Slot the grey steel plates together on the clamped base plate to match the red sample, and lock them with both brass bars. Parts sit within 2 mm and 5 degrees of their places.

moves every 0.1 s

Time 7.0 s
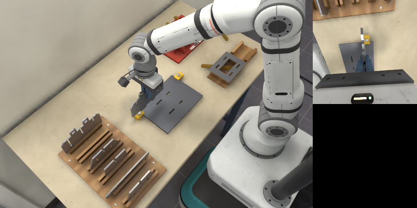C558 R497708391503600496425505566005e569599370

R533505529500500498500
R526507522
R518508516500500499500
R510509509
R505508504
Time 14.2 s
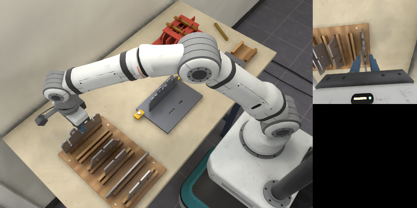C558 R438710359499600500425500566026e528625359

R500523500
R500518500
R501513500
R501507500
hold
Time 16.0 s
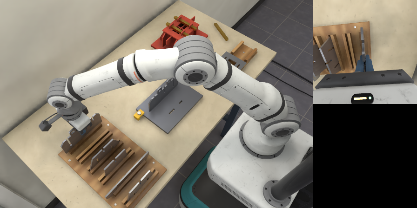C558 R438716359499600500425499566005e526627359

R505476502500506501500
R511477504500511501500
R516482506500516500500
R518488507501519500500
R519491508501520500500
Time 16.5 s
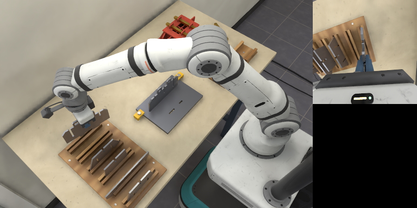C558 R445708361498600501444498582005e533620360

R519491508500520500500
R519491508500520500500
R518491507501520500500
R519491507501519500500
R519491508500519500500
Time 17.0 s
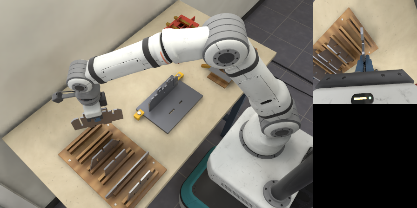C558 R454704365499600502476498597005e541613361

R519492508500520500500
R518491508501520499500
R519491507501519499500
R519492507500519500500
R519492507500520500500
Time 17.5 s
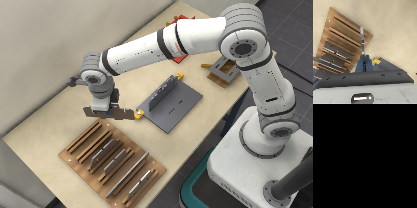C558 R464701369500600502512498599005e549608362

R519491507501520500500
R518491508501519500500
R519491508501519500500
R519492508500520499500
R519492507500520499500
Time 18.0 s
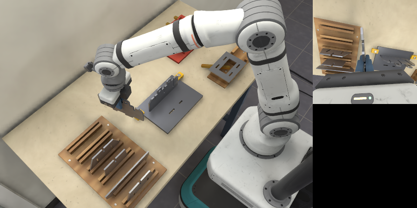C558 R474697373501600503547497588005e558603363

R518491507500519500500
R519491507501519500500
R519491507501520500500
R519492507501520499500
R519492507500519499500
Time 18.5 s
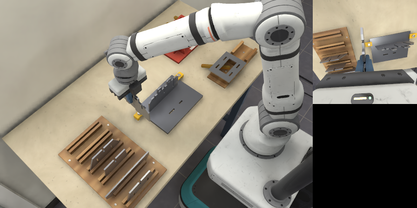C558 R484694377503600503575496566005e566600364

R518492507500519499500
R518492507500520500500
R518493507501520500500
R519493507501519499500
R519493508500519499500
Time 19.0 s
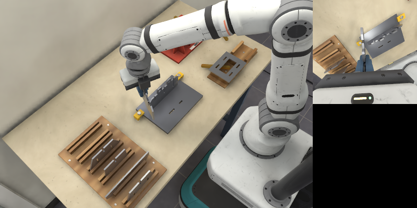C558 R493691381505600503593495536005e574597364

R519494507500519500500
R519495507500520500500
R518496507500520499500
R518496507500519499500
R518496507501519499500
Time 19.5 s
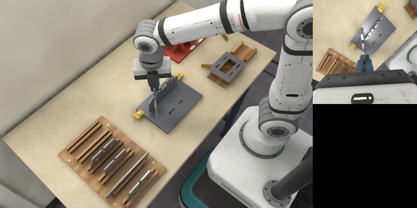C558 R503689385506600500600494501005e582596364

R519496507501519500500
R518498507500519499500
R518498507500519499500
R518498506500520499500
R518499506500520500500
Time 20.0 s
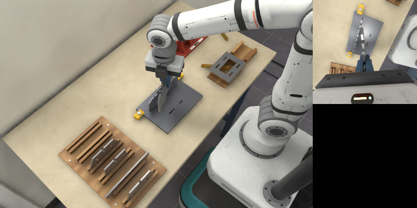C558 R512689388506600498594493466005e589594363

R518503507500519500500
R518508507500519499500
R517519506500517499500
R515529505500515500500
R510535504500511500500
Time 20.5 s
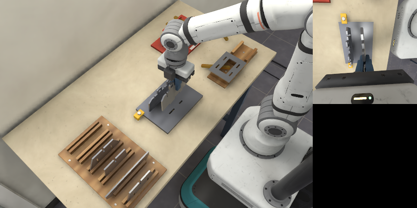C558 R521699391506600496579493439005e592594363

R507535503500507500500
R504531501500504499500
R502525500
R501518500
R501512500
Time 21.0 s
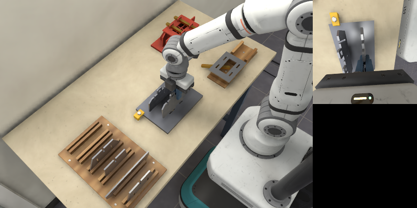C558 R522714392506600496575492435005e584595367

R500506500
R500502500
hold
hold
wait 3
R500502500500500501500
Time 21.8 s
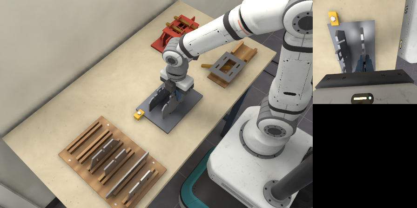C558 R522715392506600496576492435005e583596367

R499505500
R499505500500501501500
R499503500
R500501501500500501500
hold
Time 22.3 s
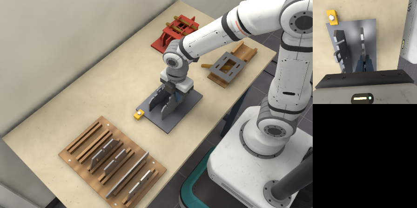C558 R522718392505600496575494434005e581596368

R499500501
hold
R499501501
R500500500501500501500
R500500499502500503500
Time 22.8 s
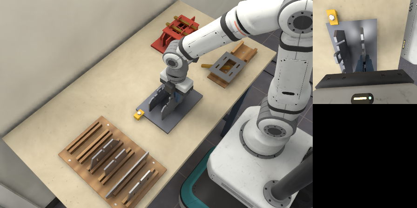C558 R521719392504600496575494435005e581596368

R501501498503500504500
R502502498503500504500
R501503499
R501501499501500501500
hold
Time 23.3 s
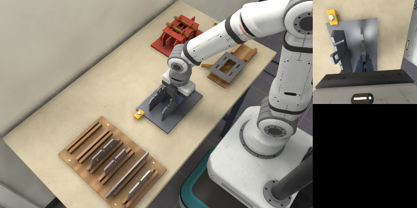C558 R522720392499600500575500434005e583596367

hold
hold
R500501500500500500521
hold
hold
hold
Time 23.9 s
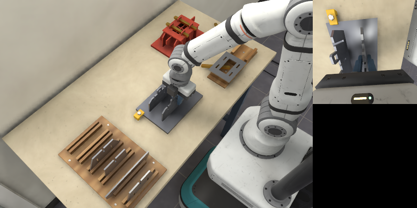C558 R522720392499600500576501434019e583595367

hold
hold
hold
hold
R500491500
R500480500
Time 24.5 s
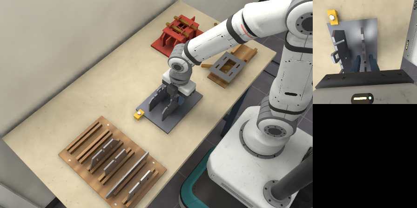C558 R522718392499600500576501434026e584595366

R499466499
R497459495
R485465483
R474478470
R465492462
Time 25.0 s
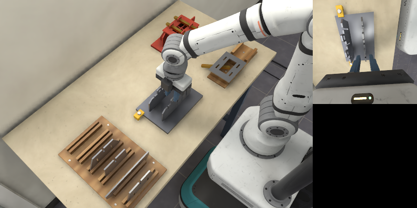C558 R514702383499600501575501434026e592594362

R463500459
R463503457
R463503456
R463503457
R463503457
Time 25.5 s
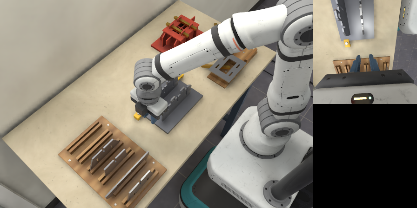C558 R495703361499600501575501434026e577596360

R462504457500500500500
R462504457
R462504457
R463503458
R467504463
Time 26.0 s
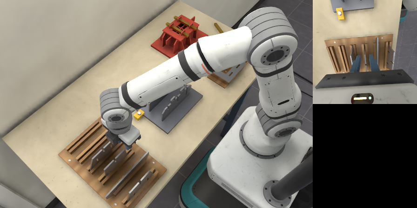C558 R476704339500600501575501434026e559603353

R473505469
R483509480
R491511489
R496509496
R499505499
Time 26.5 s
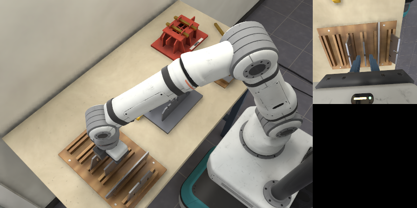C558 R469708331500600501576501434026e550608349

R500502500
hold
hold
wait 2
R500506500
R500513500
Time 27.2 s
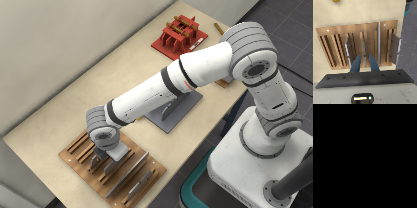C558 R469710331499600501576501434026e550608348

R499520500499500500500
R500522500
R500520501
R500515500
R500508500
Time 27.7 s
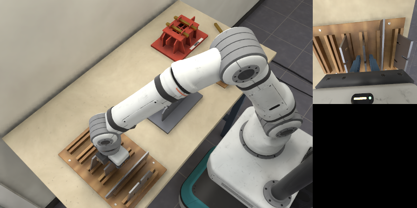C558 R469720331500600500576500434026e546611348

hold
hold
R501499500500500500474
hold
R500500500
hold
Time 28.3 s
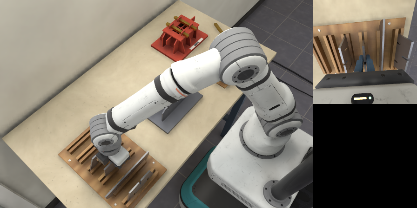C558 R469720331499600500576500434005e545611348

hold
hold
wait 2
R500491500
R501482501500499500500
R506474509500494500500
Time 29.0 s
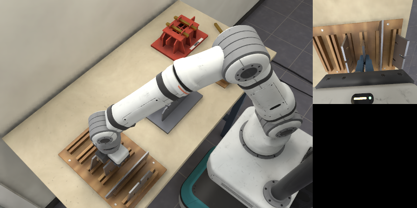C558 R469716332500600500576500436005e547610348

R513472518500489500500
R520474526500485500500
R524478531500482500500
R524480533500481500500
R524480533500481499500
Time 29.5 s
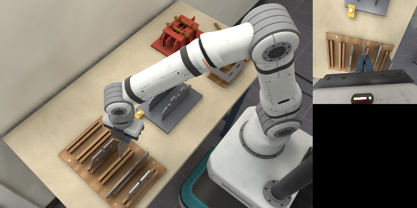C558 R480704347499600499592501461005e561602355

R524480533500480499500
R524480533501480500500
R525480533501480500500
R525480533500481499500
R524481533500481499500
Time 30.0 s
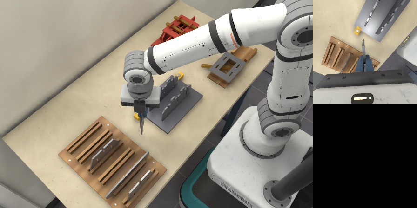C558 R493694364500600500600500495005e576597360

R524482533500480500500
R525482533500480500500
R525483533501481500500
R524485533501481500500
R524487533500480500500
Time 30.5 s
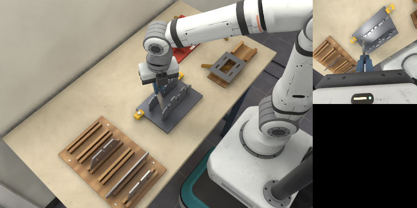C558 R506686381499600500595501531005e590594362

R524488533500480499500
R524490533501481499500
R524493533501481500500
R524495533500480500500
R523503533500481500500
